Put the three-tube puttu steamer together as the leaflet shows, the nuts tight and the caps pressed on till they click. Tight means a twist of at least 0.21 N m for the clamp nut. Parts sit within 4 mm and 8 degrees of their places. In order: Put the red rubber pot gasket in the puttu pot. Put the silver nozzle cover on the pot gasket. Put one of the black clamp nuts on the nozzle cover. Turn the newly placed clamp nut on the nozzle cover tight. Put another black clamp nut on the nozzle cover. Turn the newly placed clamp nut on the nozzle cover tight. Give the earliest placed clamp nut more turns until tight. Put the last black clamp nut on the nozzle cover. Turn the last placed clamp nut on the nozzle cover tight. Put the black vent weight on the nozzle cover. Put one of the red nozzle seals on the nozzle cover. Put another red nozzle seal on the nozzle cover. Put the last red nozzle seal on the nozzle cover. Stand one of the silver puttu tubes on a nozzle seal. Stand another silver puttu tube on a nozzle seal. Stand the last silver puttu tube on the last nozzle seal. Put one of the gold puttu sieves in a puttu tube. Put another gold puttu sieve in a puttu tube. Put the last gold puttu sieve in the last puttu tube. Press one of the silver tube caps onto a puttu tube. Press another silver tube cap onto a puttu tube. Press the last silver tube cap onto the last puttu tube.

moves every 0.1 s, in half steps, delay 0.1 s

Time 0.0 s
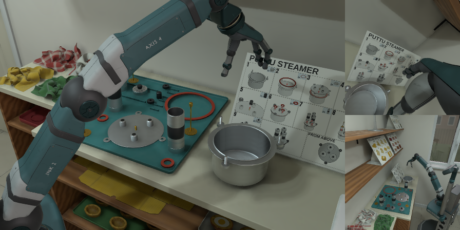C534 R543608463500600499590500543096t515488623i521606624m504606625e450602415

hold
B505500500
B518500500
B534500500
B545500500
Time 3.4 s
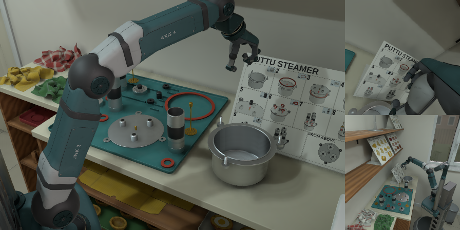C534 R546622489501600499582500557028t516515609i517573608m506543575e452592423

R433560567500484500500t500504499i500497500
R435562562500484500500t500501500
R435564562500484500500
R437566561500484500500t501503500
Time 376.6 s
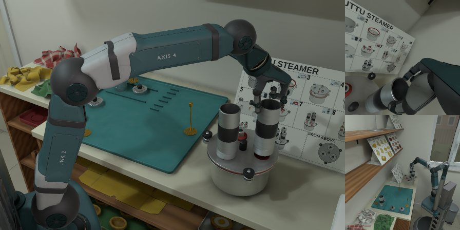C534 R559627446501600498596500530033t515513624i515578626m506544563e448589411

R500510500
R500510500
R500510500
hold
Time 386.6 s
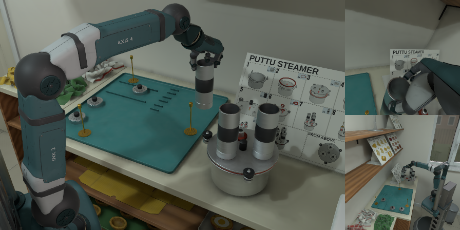C534 R523623495492592538598500521033t515513624i515578625m506545563e431585410

R580494406499524498500
R580496406499524498500
R580498409500524500500
R566508423500520500500
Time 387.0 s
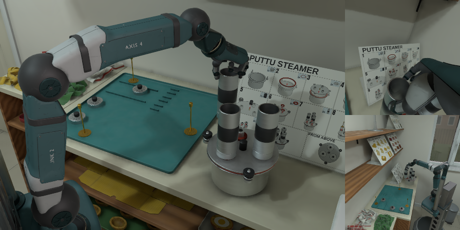C534 R539622476499592539600500503033t515513624i515578625m506545563e433586409

R544522448499512498500
R522524470499506498500
R511514488
hold
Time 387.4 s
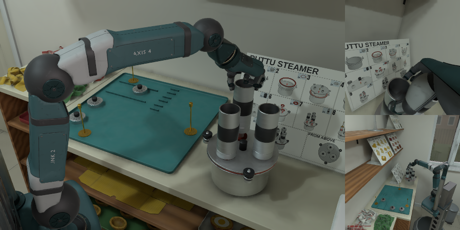C534 R546625468502592538600500495033t515513624i515578625m506545563e436586409

hold
hold
hold
hold
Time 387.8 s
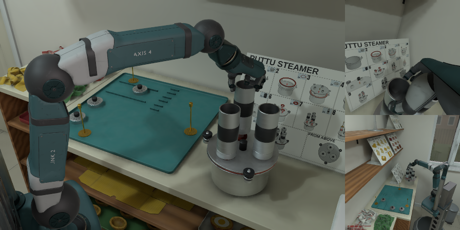C534 R547626467502592538600500495033t515513624i515578625m506545563e436586409

R500504500
R499508498
R499510498
R500510500
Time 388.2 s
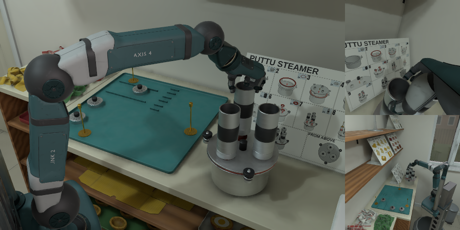C534 R547627467502592538600500495033t515513624i515578625m506545563e436586409

R500512500
R500512500
R500510500t500514498
R500510500
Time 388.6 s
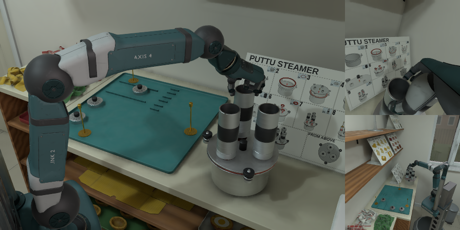C534 R547629467502592538600500495033t515513624i515578625m506545563e436586409

R500512500
R499510498
hold
hold
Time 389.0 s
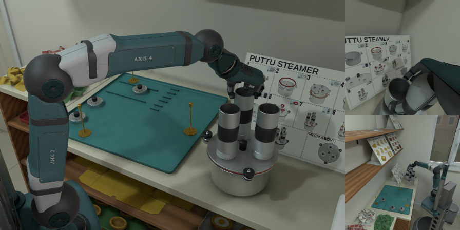C534 R547631467502592538600500495033t514514624i515578625m506545563e436586409

hold
R501502502t500511499i501488499
Rt500504500i500496500
Rt500499500i500501500
Rt500497500i500503500
Rt500495500i500504500
Rt500494500i500507500m500499504
Rt501496500i500505500m500498507
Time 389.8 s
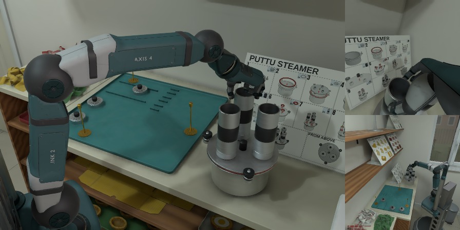C534 R547632467502592538600500495037t514511624i515581626m506545563e436586409

Rt501499500m500499507
R500498500m500500506
R499484498m500501504
R499470498
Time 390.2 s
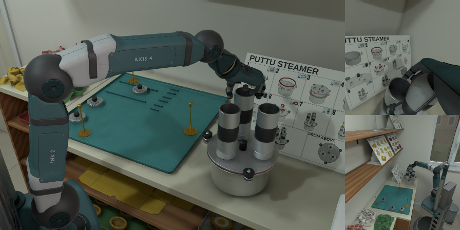C534 R547632467502592538600500495043t515507624i515586626m506543571e436586409

R500464500m500500502
R500468500m500500501
R500480500
hold
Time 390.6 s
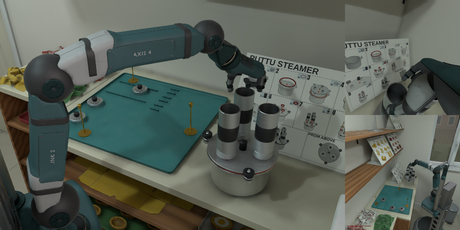C534 R547626467502592538600500495043t515507624i515586626m506543574e436586409

hold
hold
R475496508500496500500t500510500i500490500
R446492518497488500500t500512500i500489500
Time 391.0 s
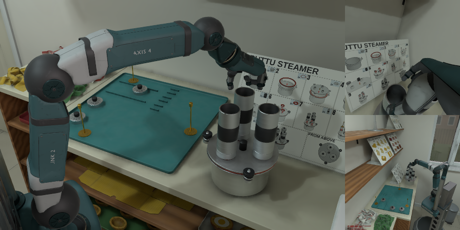C534 R547624467502592538600500495043t515507624i515586626m506543574e436586409

R420486527493480498500t500511500i500489500
R407482537492474499500t500509500i500488500
R399480543490470498500t500508500i500494500
R396480546490466498500t500504500i500496500
